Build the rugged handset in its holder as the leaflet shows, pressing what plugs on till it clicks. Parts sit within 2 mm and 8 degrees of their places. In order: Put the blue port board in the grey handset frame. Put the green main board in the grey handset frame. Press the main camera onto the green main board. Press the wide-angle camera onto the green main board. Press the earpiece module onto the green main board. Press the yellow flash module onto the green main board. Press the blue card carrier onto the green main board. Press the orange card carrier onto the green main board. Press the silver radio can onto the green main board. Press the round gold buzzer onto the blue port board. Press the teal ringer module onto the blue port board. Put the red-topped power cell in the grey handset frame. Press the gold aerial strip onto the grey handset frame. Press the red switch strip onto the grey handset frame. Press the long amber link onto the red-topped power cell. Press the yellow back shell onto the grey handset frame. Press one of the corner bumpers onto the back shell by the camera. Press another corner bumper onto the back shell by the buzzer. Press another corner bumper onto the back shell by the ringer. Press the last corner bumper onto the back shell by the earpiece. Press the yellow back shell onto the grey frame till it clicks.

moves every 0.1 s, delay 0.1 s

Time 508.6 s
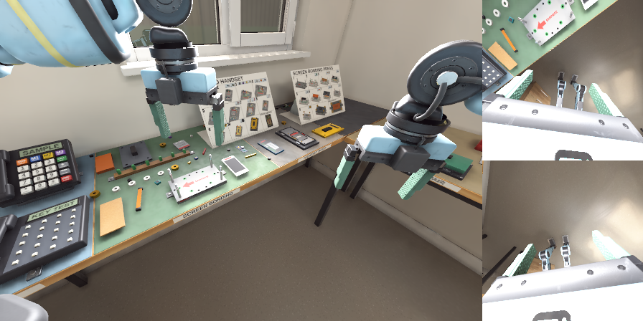C537 R568563309501600500597499477110e619519253 L476541326500600500597500477110e409505295 E514537

hold
R500497500e500504502 L500497500e501505504
R500490500e500507504 L500490499e502511509
R500482500e499504504 L500482499e504510511
R500476500501500500500e498499504 L500476500501500500500e506505510
R500471499e496494504 L500471500e508499508
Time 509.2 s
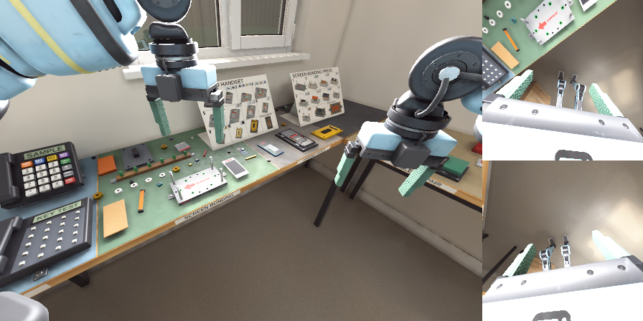C538 R568562310501600500597499477110e619526255 L477540327500600500597500477110e410513299 E514537

R500474499e496490503 L500474500e507494505
R500477500e496487501 L500477500e506490502
R501482500e496488501 L500482500e504488500
R501484500e496490501 L500484500e502486499
R500485500e496490500 L501485500e500483497
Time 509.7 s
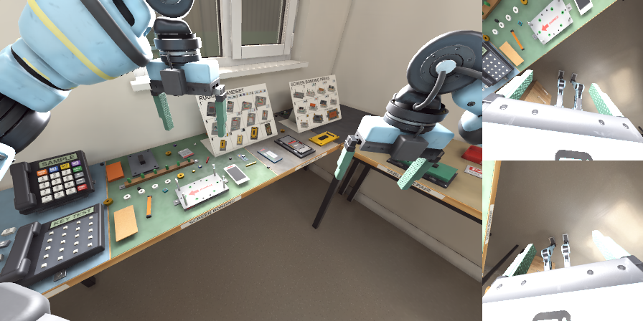C537 R569561314501600501597499477110e618532260 L477539330500600501597500477110e414521305 E514537

R500491501499500500500e496493500 L501491500499500500500e499485497
R500500501e497501501 L500500501
hold
hold
R500498499
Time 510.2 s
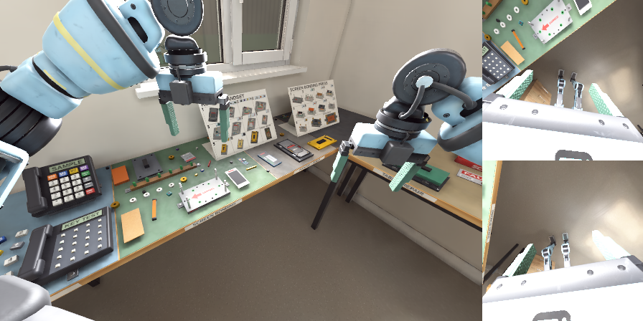C537 R570565317501600500597499477110e617538263 L478544333500600500597500477110e415523307 E514537

hold
E496501
E478505
E453511
E435515
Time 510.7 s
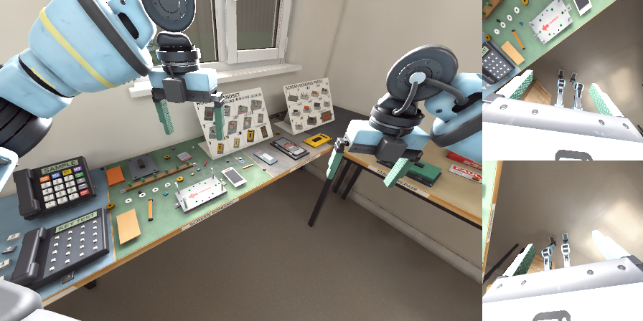C538 R566565320501600500598499482110e616537268 L473543332500600500598500482110e411522303 E511538

E439514
hold
hold
hold
hold
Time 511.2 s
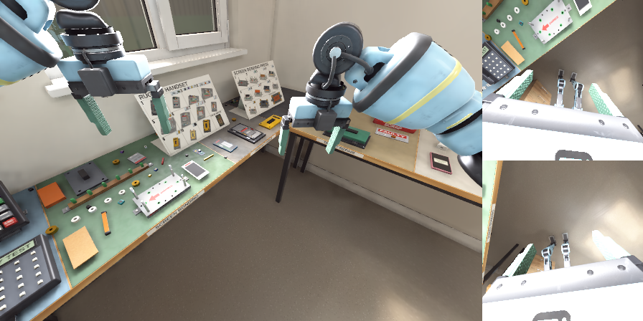C541 R542563333501600500600499506110e603536294 L449542323500600500600500505110e395521280 E497541

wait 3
B501500500
B505498502
B511494504
B518490506
B525487508
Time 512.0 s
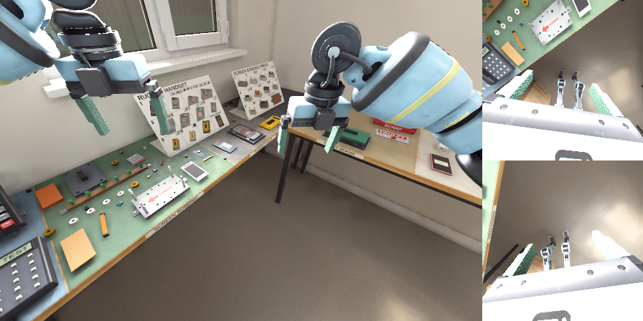C541 R542563333501600501600499506110e603536294 L449542323500600500600500506110e395521279 E497541

B531485511
B537482513
B543479515
B548476516
B552474518
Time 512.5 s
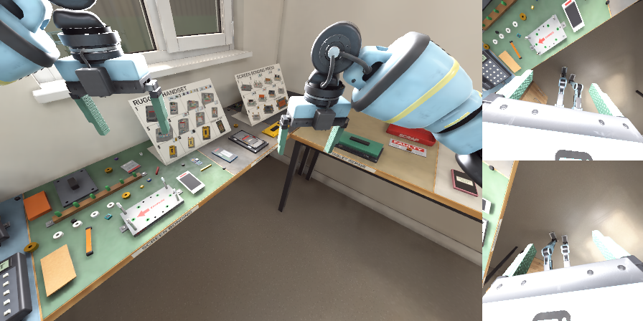C541 R542563333501600501600499506110e602536292 L449542323500600500600500506110e395521278 E497541

B556473519
B559472520
B561471521
B563469522
B564468522
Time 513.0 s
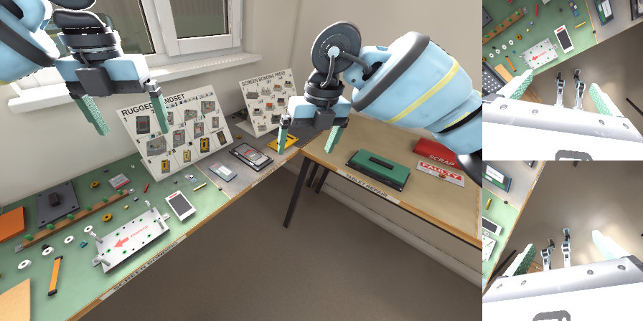C541 R542563333501600500600499506110e602536291 L449542323500600500600500506110e394521277 E497541

B565468522
B565469522
B564470522
B562470521
B559471520
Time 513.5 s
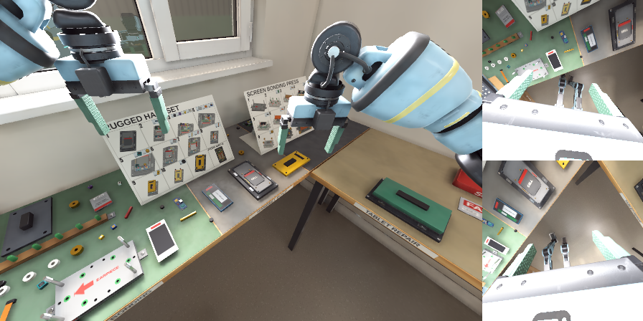C541 R542563333501600500600499506110e602536290 L449542323500600500600500506110e394521277 E497541

B556473519
B552474518
B548476517
B543479515
B538482513
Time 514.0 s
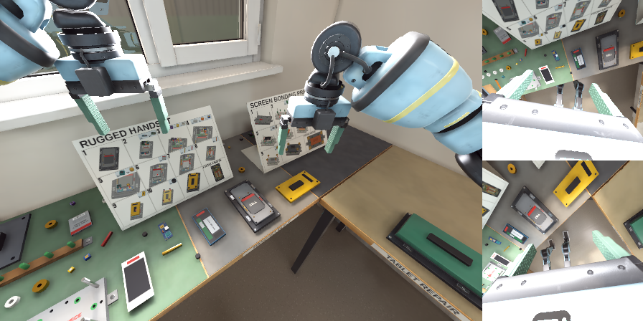C541 R541563333501600500600499506110e602536291 L449542323500600500600500506110e394521277 E497541

B532484511
B526487509
B519490507
B513493504
hold
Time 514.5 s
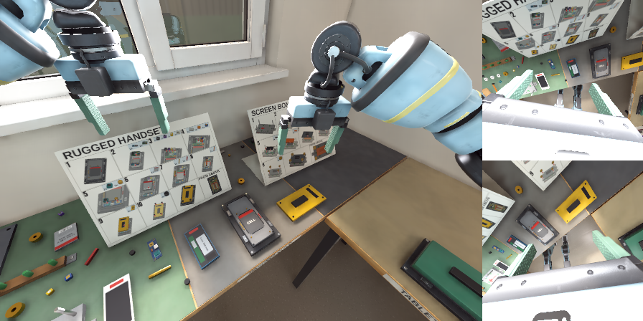C541 R541564333501600500600499506110e602536293 L449542323500600500600500506110e395521278 E497541

hold
hold
hold
hold
L499514498500501500488e492499494
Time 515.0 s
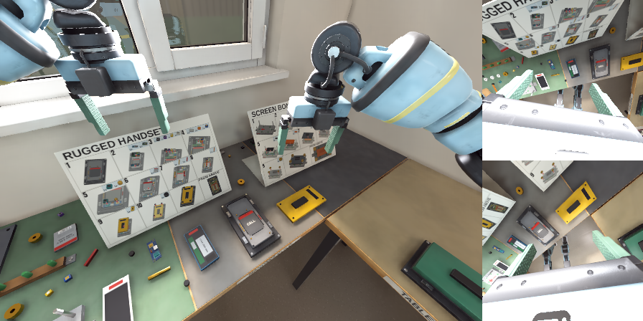C541 R542563333501600500600499506110e603536295 L449542323500600500600500506110e395521280 E497541

L496529493500505500476e485499489
L493544488500517500500e477505484
L493554485500530500485e477517487
L493561484500537500500e479528489
L492564484500539500488e480533489
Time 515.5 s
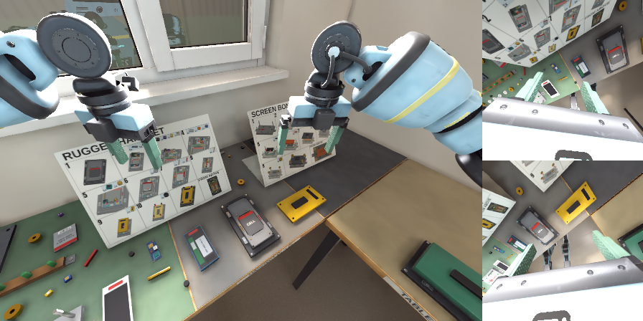C541 R542563333501600500600499506110e603536295 L446563317499600500597501474074e387524274 E497541

L492563483500540499500e481532487
L492564483499537500488e484532488
L493562484500524500500e487528488
L493561484500511500488e489527488
L494554486e492523490
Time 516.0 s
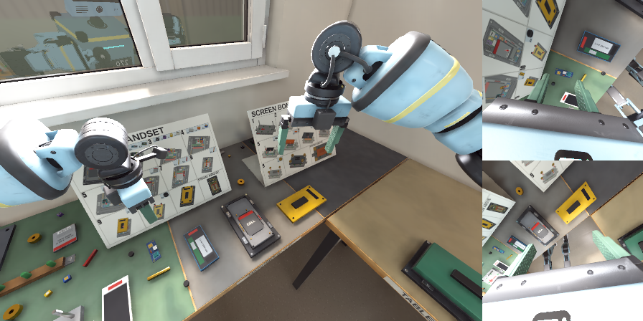C541 R542563333501600500600499506110e602536295 L442597308500600500566500425043e378541268 E497541

L495546489e494518492
L497534493
L498524496
L499513499
hold
